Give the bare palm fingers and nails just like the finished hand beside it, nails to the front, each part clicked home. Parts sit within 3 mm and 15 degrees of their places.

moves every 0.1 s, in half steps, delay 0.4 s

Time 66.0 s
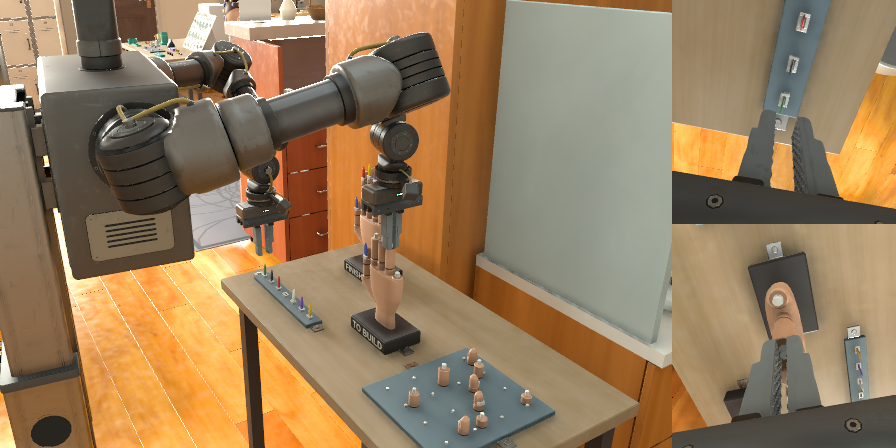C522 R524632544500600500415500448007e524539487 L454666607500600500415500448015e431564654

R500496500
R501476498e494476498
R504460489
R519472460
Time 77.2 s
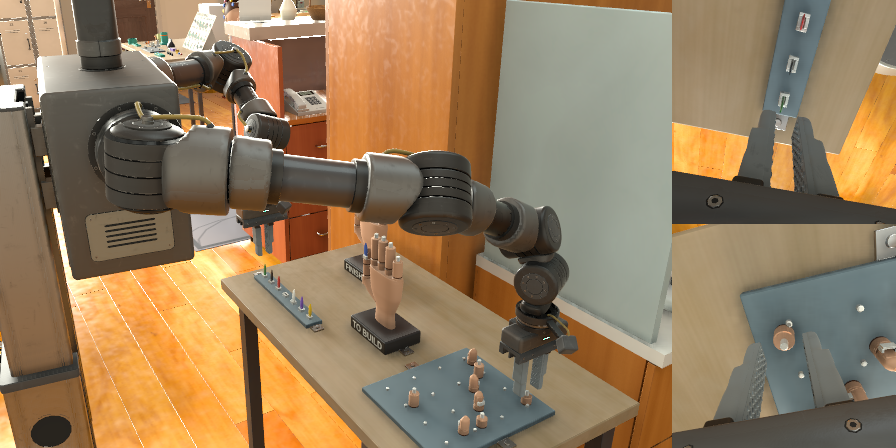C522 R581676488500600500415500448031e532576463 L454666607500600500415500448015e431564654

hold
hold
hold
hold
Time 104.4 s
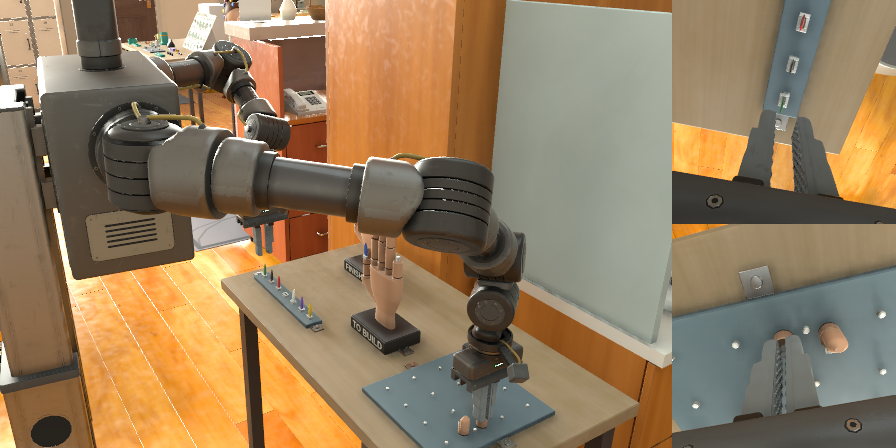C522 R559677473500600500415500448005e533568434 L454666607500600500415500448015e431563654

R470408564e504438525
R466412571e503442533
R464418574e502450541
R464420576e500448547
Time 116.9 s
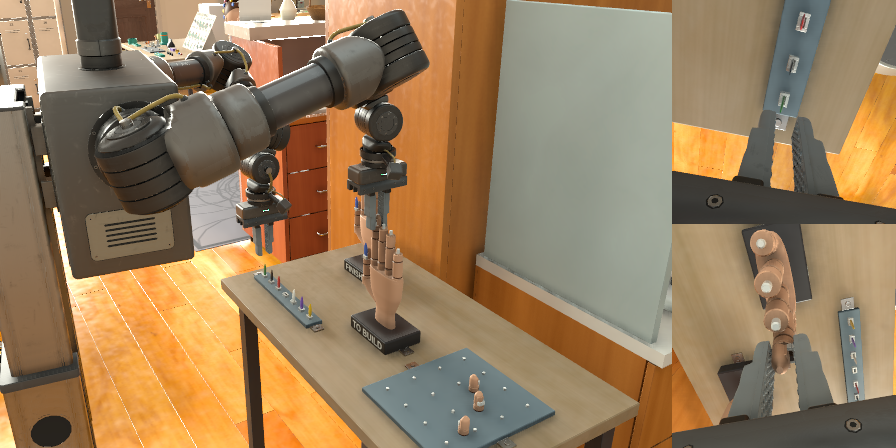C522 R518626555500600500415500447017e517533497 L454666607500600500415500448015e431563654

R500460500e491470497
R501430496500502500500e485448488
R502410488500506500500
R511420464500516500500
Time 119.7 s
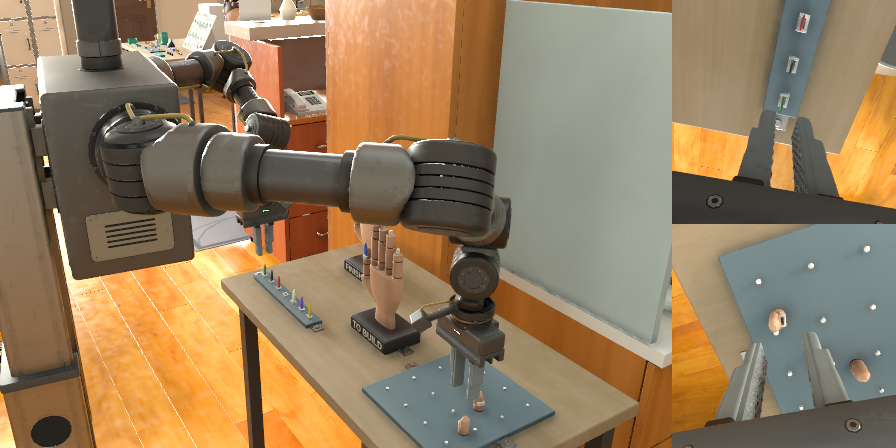C522 R550664470500600500455500589030e530559424 L454666607500600500415500448015e431563654

hold
hold
R499528502500498500500
R499554502500494500500
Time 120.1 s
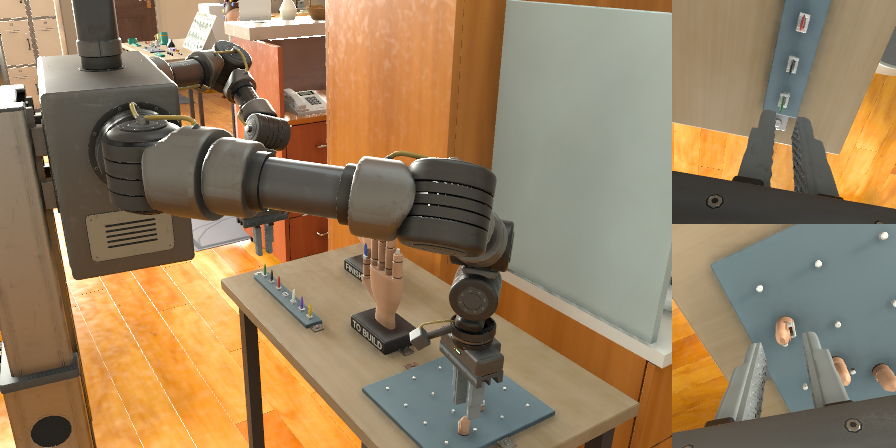C522 R551670468500600500462500593030e530564423 L454666607500600500415500448015e431563654

R497560501
R500540500500498500500
R500520500
hold
hold
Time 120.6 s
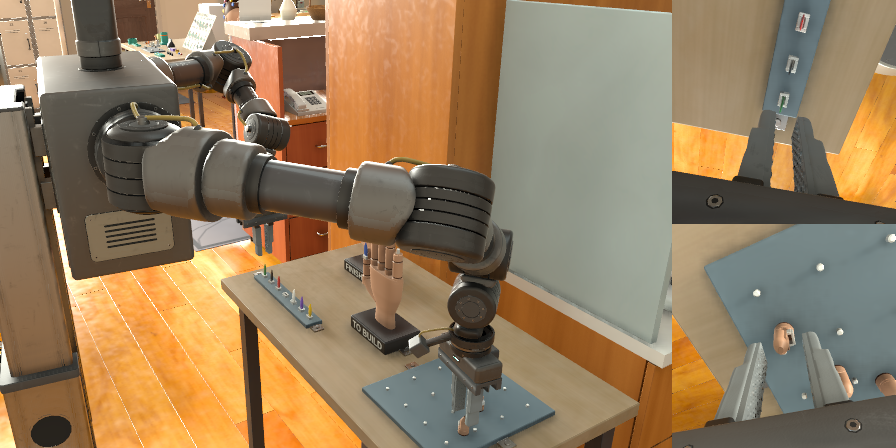C522 R551675469500600500461500592030e530568425 L454666607500600500415500448015e431564654

R500498500500500500470
hold
hold
hold
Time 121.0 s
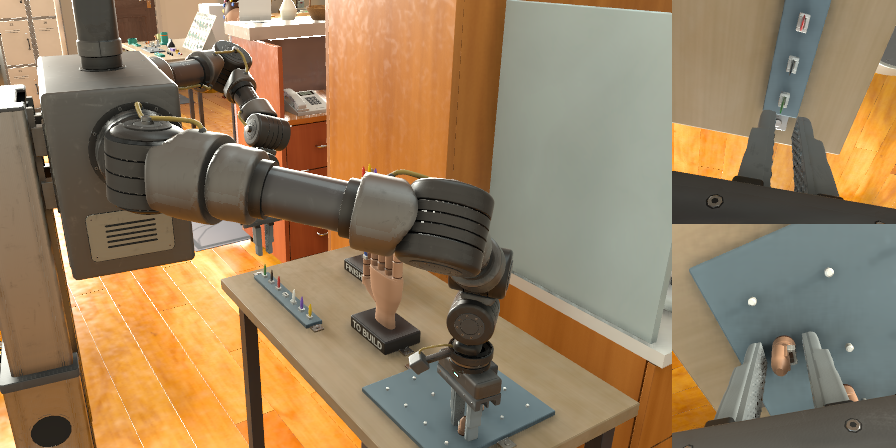C522 R551681469500600500460500592030e530572426 L454666607500600500415500448015e431563654

hold
hold
R499472504500496500500e503476499
R497442509500490500500
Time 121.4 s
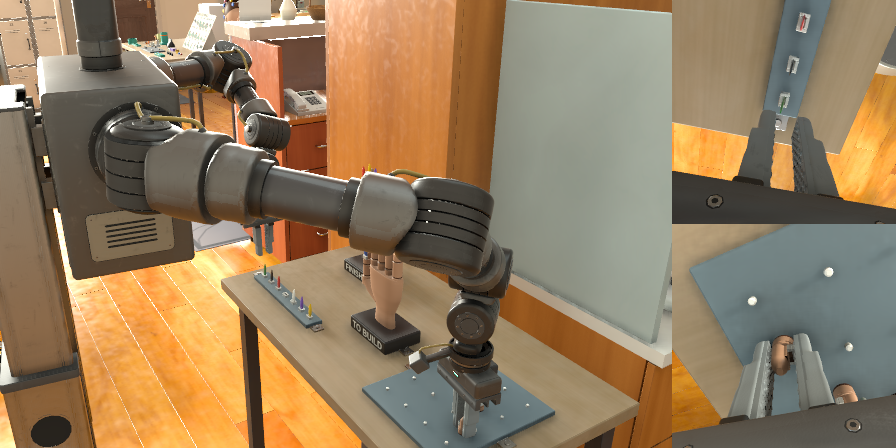C522 R551680469500600500460500592017e530572426 L454666607500600500415500448015e431564654

R490414528500472500500
R480404548500456500500
R474402567500448500500
R473408575499448502500e509434550
R471414581497446501500e508434565
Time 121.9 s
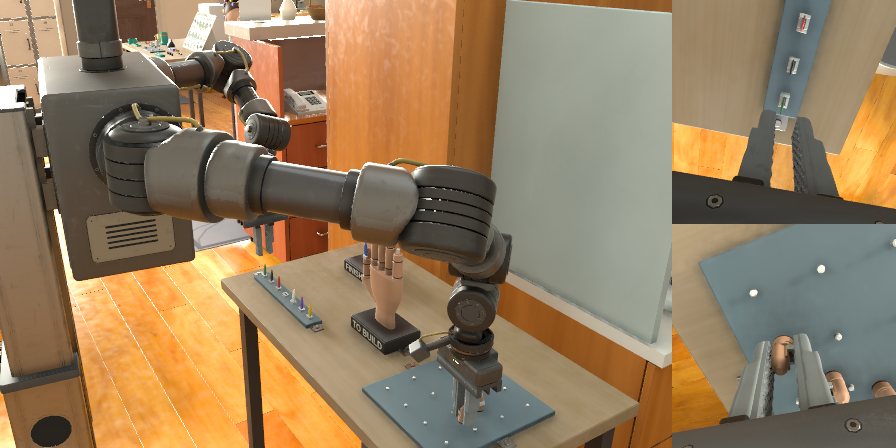C522 R550673470500600500456500590017e531567425 L454666607500600500415500448015e431564654

R470420583497446501500e506438566
R467422586500446500500e501446566
R468422588500446500500e497444571
R467426590500446500500e494444576
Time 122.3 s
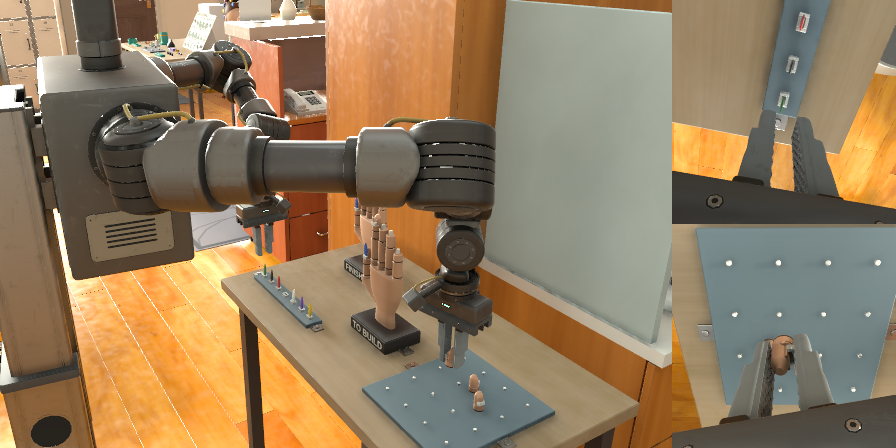C522 R545654483500600500427500568017e532555431 L454666607500600500415500448015e431564654

R467428592500448500500e488446579
R467428597500448500500e483444581
R466432594499448502500
R466434594499446502500
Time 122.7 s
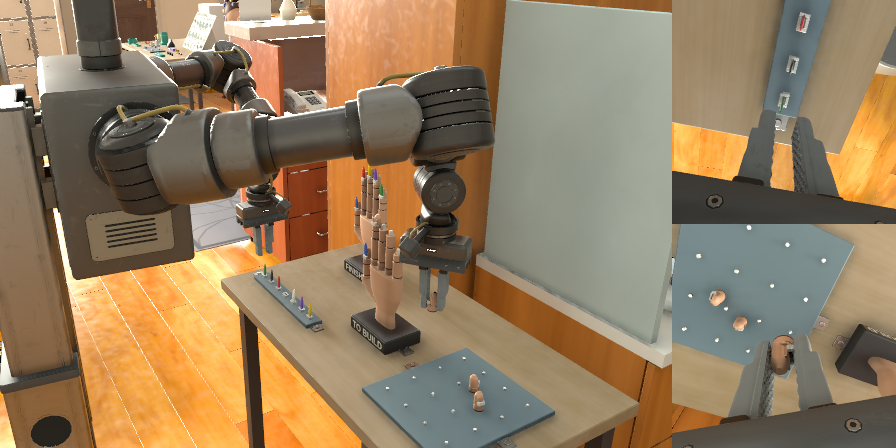C522 R539638501501600500407501536017e533543445 L454666607500600500415500448015e431563654

R465436596500446500500
R465440598502448501500
R464444600502448501500e457458589
R466456594500452500500
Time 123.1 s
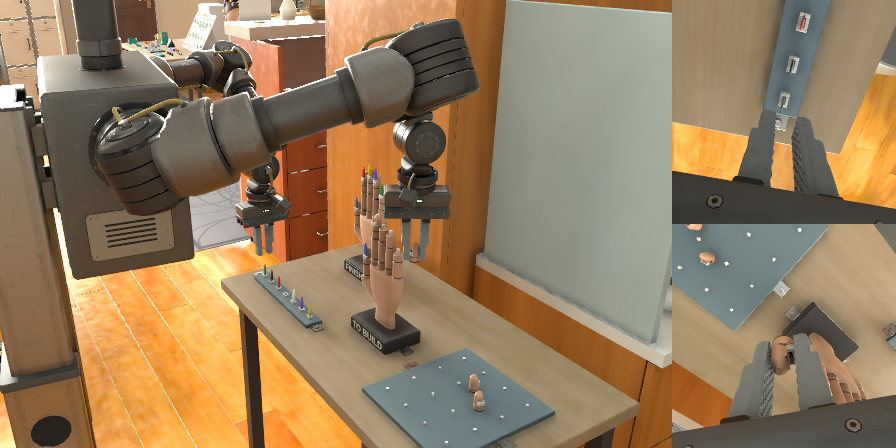C522 R532624520500600500400500499017e529532461 L454666607500600500415500448015e431563654

R470470583501458498500
R478494556500470500500
R490512528502480501500
R500516506
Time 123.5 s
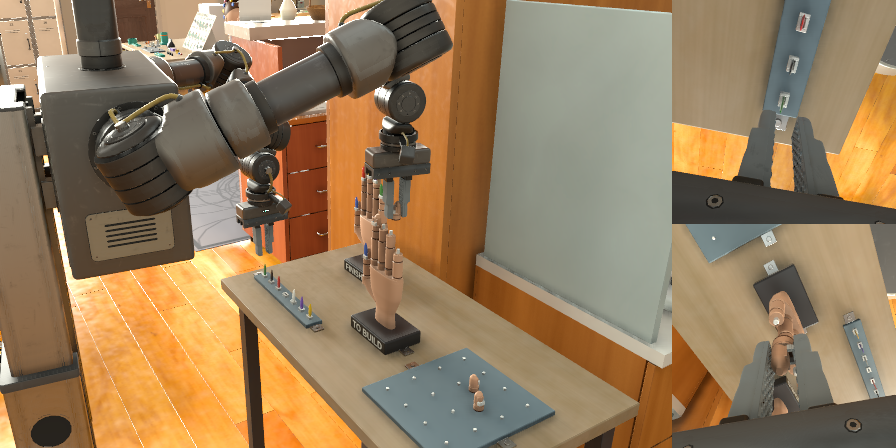C522 R525612540500600500407500463017e522524479 L454666607500600500415500448015e431563653

hold
hold
hold
hold
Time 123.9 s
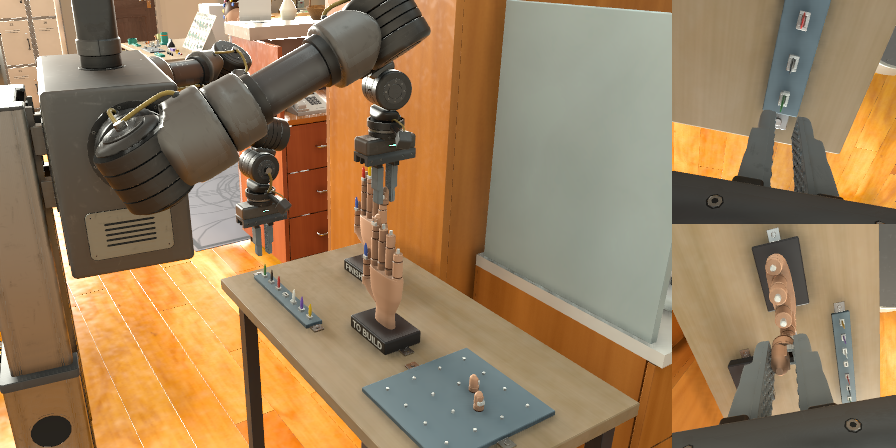C522 R521611550500600500416500446017e516522490 L454666608500600500415500448015e431563653

hold
R501524498
R499546497
R498552499
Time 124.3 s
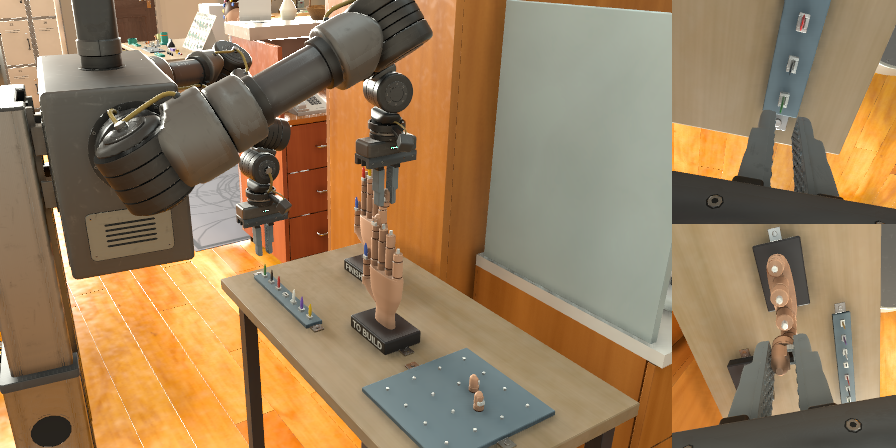C522 R521612550500600500416500446017e517522490 L454666607500600500415500448015e431563654

R499540502
R500532500
R501530498
R501528498
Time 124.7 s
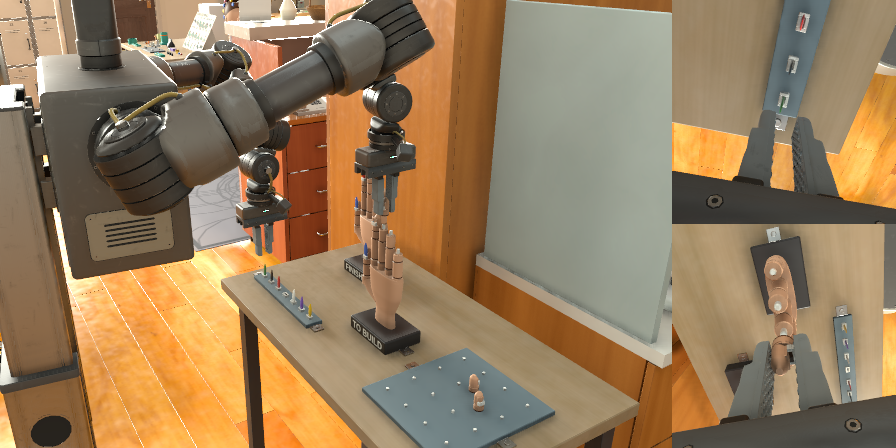C522 R521617549500600500416500446017e518525491 L454666607500600500415500448015e431563654

R501530498
R501526498
hold
R503508499
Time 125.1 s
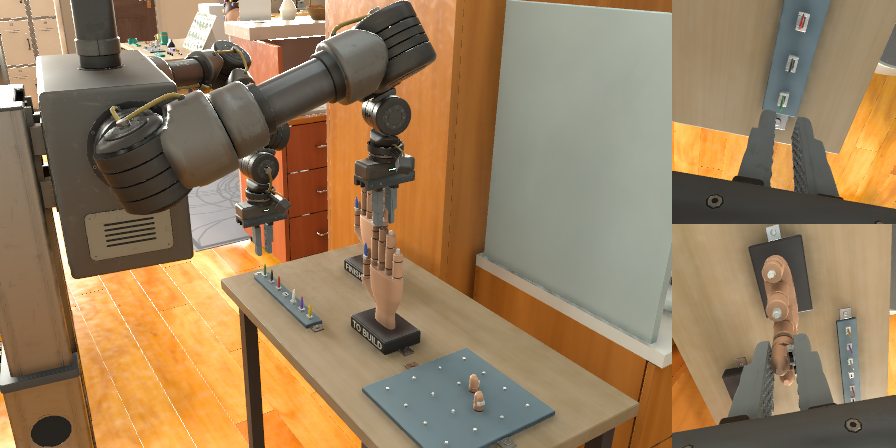C522 R521623550500600501416500446017e519530492 L453665607500600500415500448015e431563654

R503500499
hold
R501498498
hold
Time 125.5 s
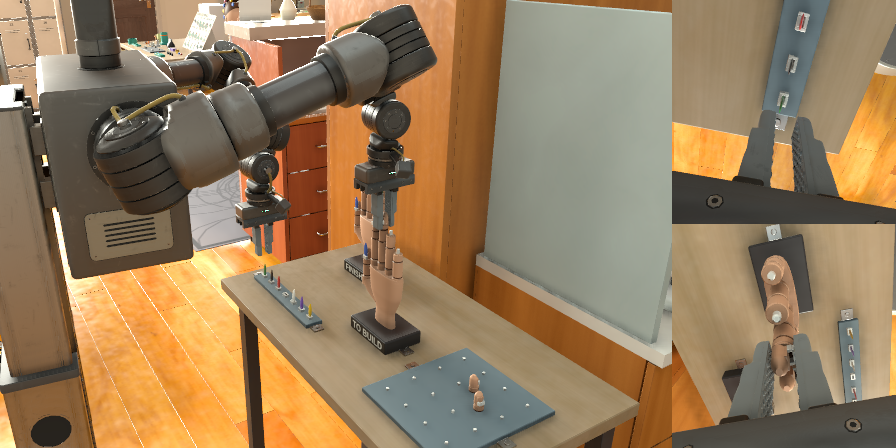C522 R521624550500600501416501446017e520531492 L453666607500600500415500448015e431564654

hold
R501498498498500499513
Re494492504
hold
hold
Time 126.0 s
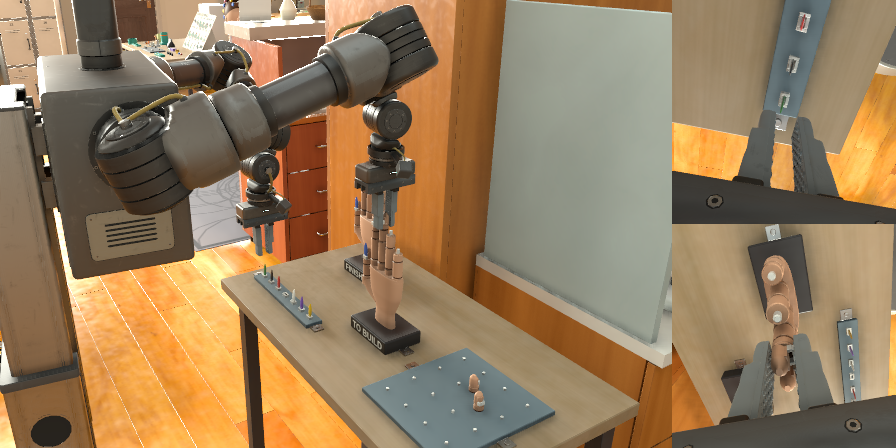C522 R521624550500600500416500446017e520531492 L454666607500600500415500448015e431563654

hold
R500500500
R500488500
R500466500
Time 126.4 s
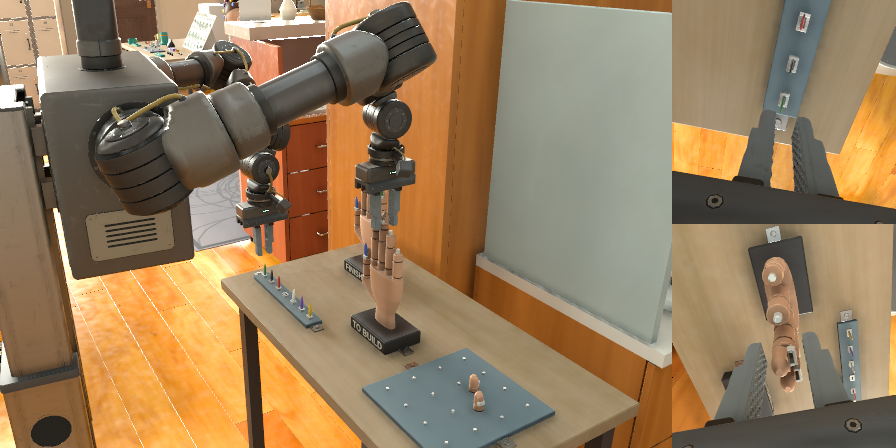C522 R521624549500600500416500446030e519530492 L454666607500600500415500448015e431563654

R503440497500492500500
R507424488500478500500
R522440470500452500500
R536482447500424500500e504466453
R550524433500406500500e515486448
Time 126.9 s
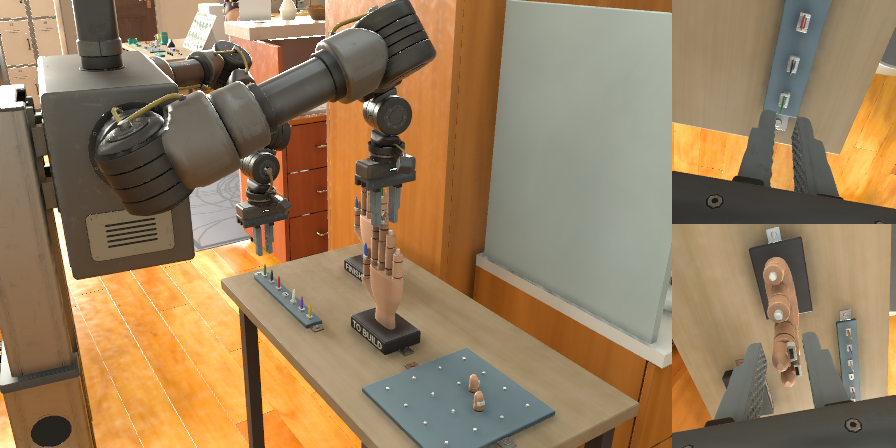C522 R521621549500600500416500446030e519528492 L454666607500600500415500448015e431563654

R551546431500400500500e520500452
R549556435500400500500
R544560437500398500500e530532458
R542562443500398500500e536548453
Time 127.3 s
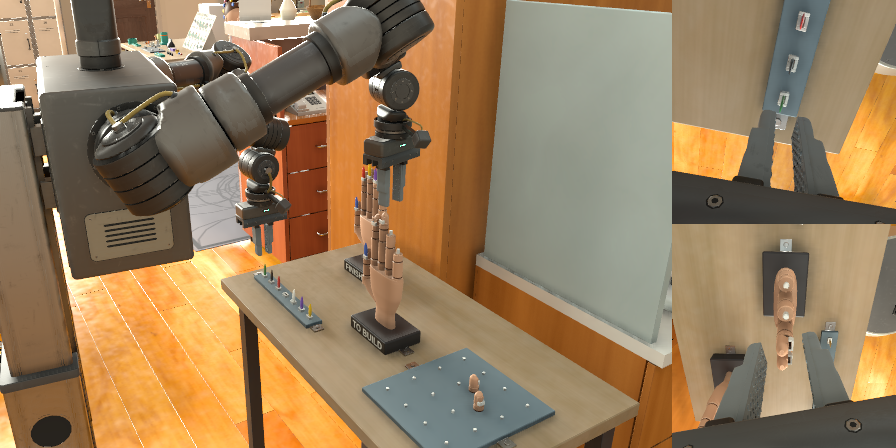C522 R525610544500600500437500422030e517519485 L453666608500600500415500448015e431563654

R542564443500398500500e537558452
R543568441500398500500e534562453
R542568443500398500500e530566451
R539568444500398500500e526566456
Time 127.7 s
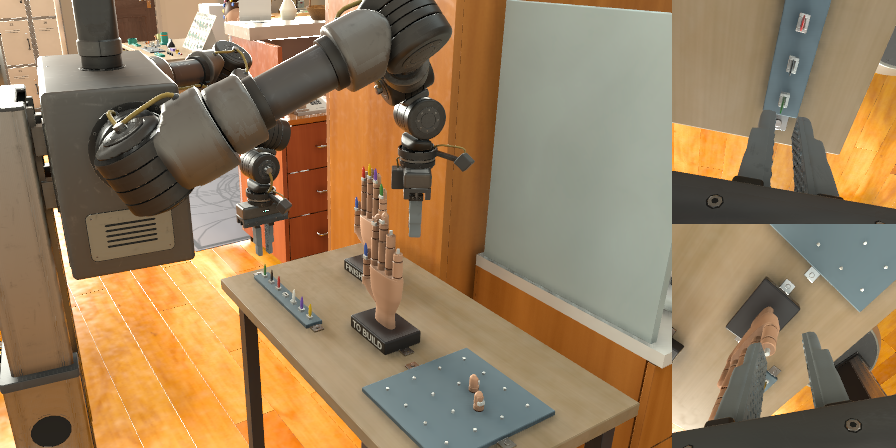C522 R535621531500600500502500400030e522522476 L454666607500600500415500448015e431563654

R539570446500396500500e522564457
R538570448501398498500e518564462
R538574448501398498500e514560467
R538574448500398500500e510554472
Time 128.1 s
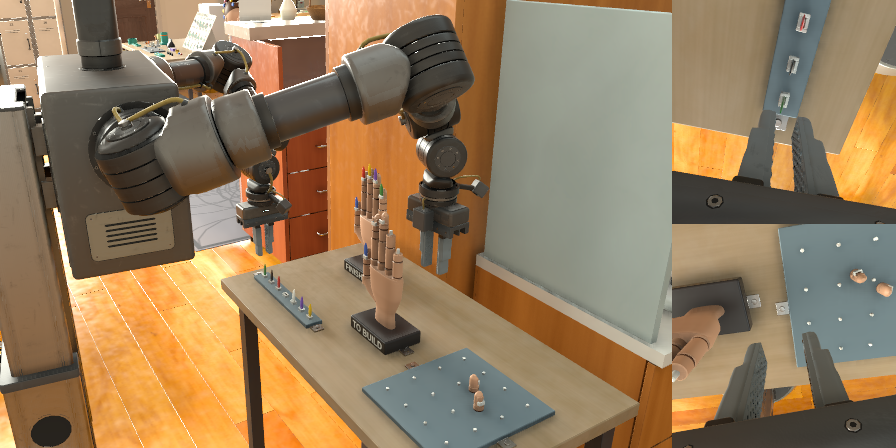C522 R544634519500600500566500425030e529534467 L454666607500600500415500448015e431563654

R537574450500398500500e508558471
R533572455500404500500e506560477
R527566461501412498500e503554480
R520554473501430498500e503540491
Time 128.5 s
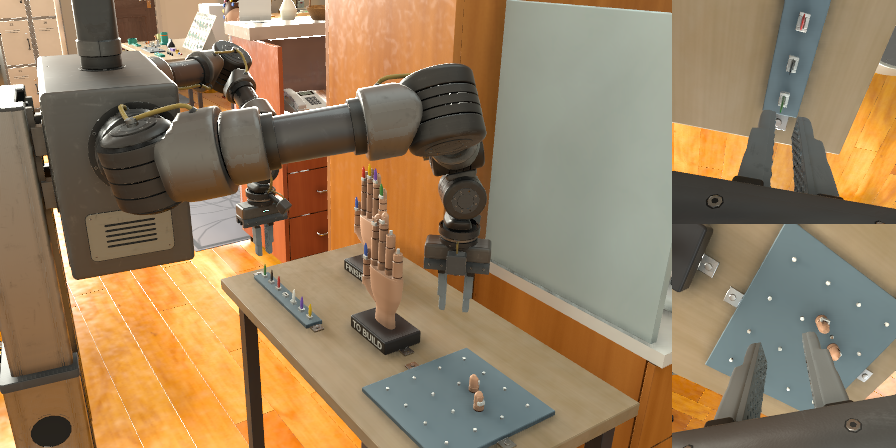C522 R552649508500600500599500487030e533547459 L454666607500600500415500448015e431563654

R512542485500454500500
R505528493500474500500
R501510498
R498504499
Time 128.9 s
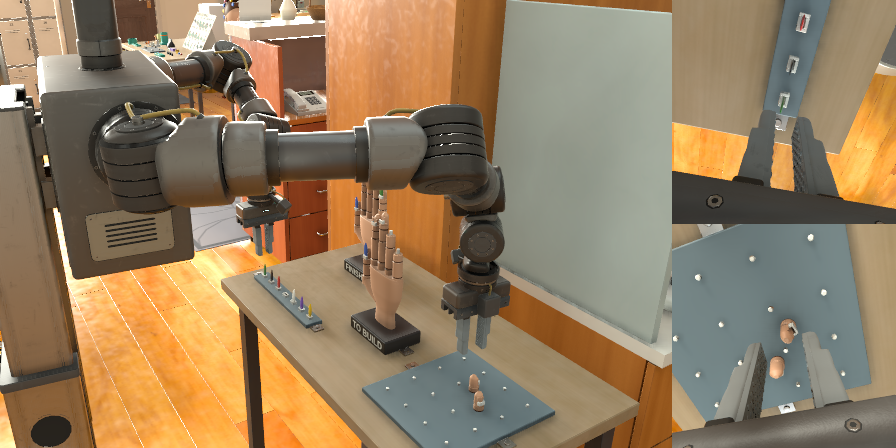C522 R558663499500600500586500551030e534558454 L454666607500600500415500448015e431563654

R500500500500500500500
R500500500
R500504500
R500530500
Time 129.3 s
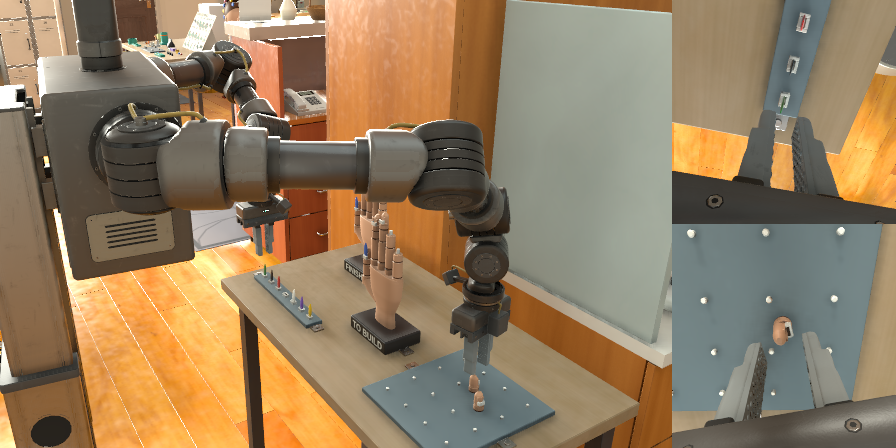C522 R560670497500600500572500569030e534562454 L454666607500600500415500448015e431564654

R500554500
R498556499
R500540500
R500520500
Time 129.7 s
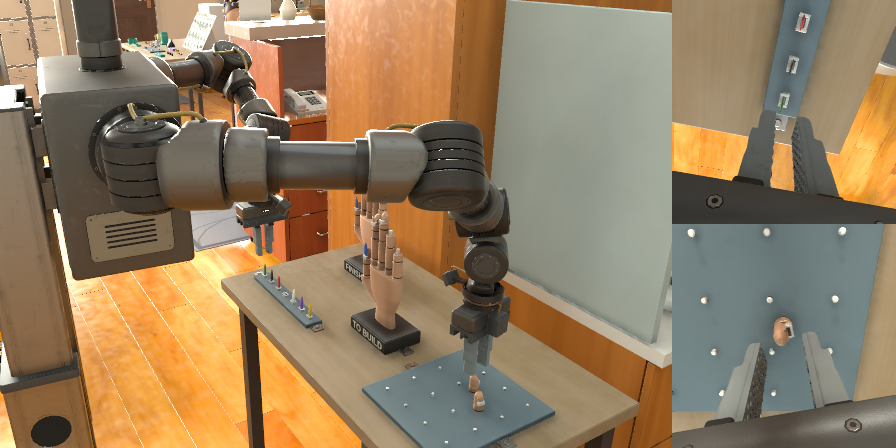C522 R560670497500600500572500569030e534563455 L454666607500600500415500448015e431564654

hold
hold
R500500500500500500470
hold
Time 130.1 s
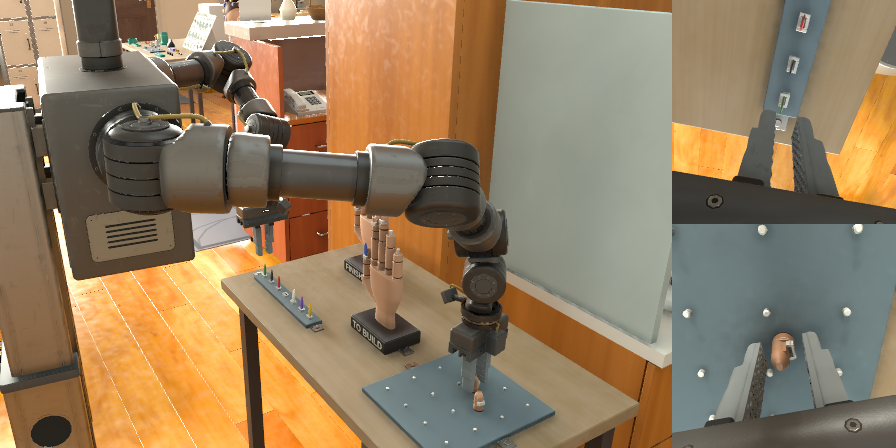C522 R560680497500600500572500569030e534570457 L454666607500600500415500448015e431564654

hold
hold
hold
hold
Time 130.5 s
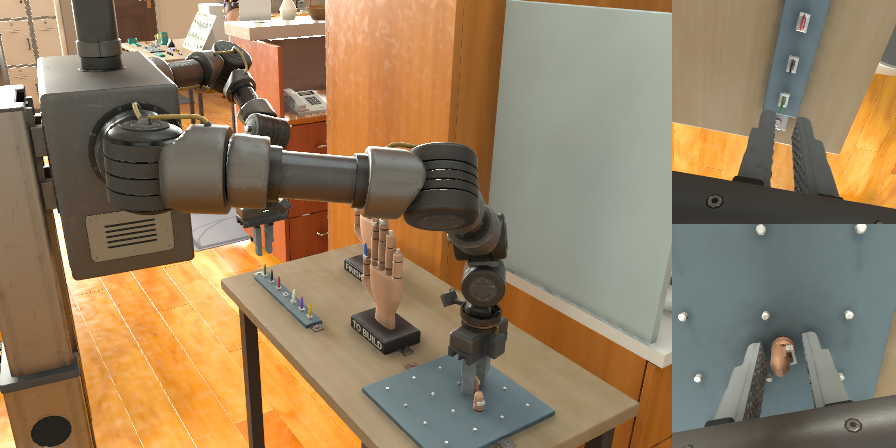C522 R560681497500600500572500569030e534571457 L454666607500600500415500448015e431564654

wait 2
R494478504500516500500
R489456513500534500500
R480432527500564500500
R473424535500586500500
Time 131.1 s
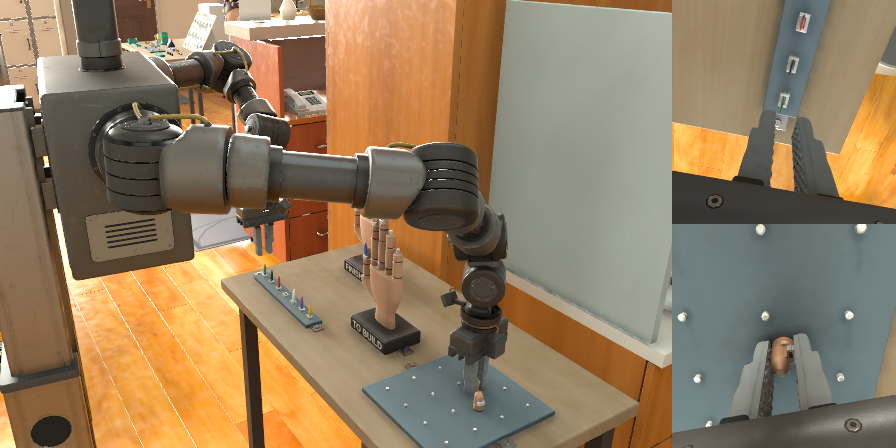C522 R560681497500600500572500569017e534571457 L454666607500600500415500448015e431564654

R468420542500598500500
R467422545500602500500
R466424547499604502500
R466424547499602502500e497460525
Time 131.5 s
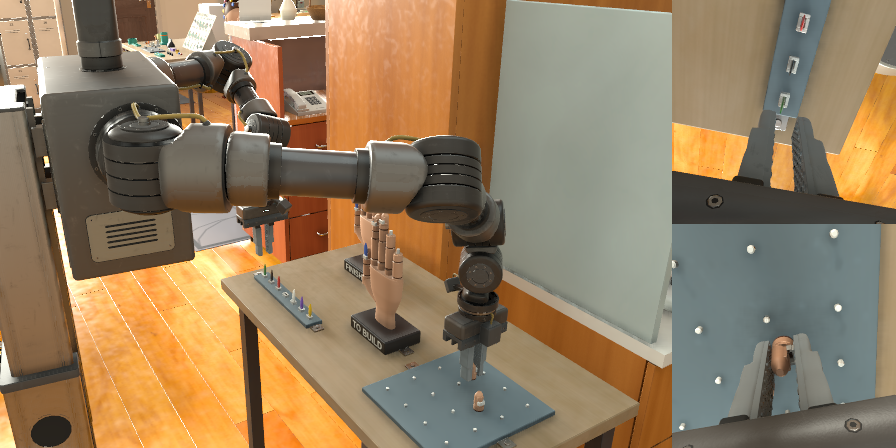C522 R558673499500600500586500551017e534567456 L454666607500600500415500448015e431564654

R463424548500602500500e495446530
R461424550500602500500e493438536
R461426550500604500500e490436539
R462426552500604500500e486426546
